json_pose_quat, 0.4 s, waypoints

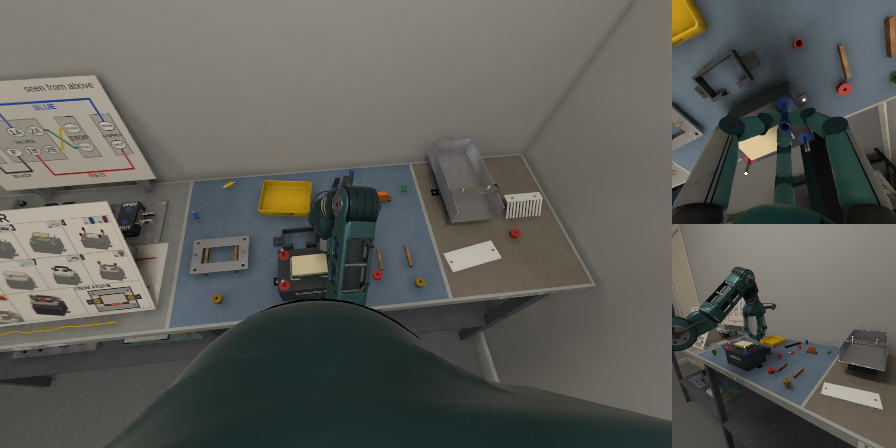R 444 -58 989, 0 -1 -100, -88 -48 0, 11, tips 0 -13 152, 13 8 153, -12 7 153. Base. Camera 97 -11 1648, 51 -8 -86, -16 -99 0
{"arm": {"position": [0.444, -0.058, 0.989], "rotation": [0.004, 0.860, -0.510, 0.002], "gripper": 0.011, "thumb": [0.000, -0.013, 0.152], "index": [0.013, 0.008, 0.153], "middle": [-0.012, 0.007, 0.153]}, "base": [0.000, 0.000, 0.000]}

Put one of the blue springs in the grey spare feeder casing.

{"arm": {"position": [0.444, -0.058, 0.983], "rotation": [-0.003, 0.860, -0.510, 0.007], "gripper": 0.000, "thumb": [0.000, -0.009, 0.150], "index": [0.007, 0.004, 0.150], "middle": [-0.004, 0.003, 0.149]}}
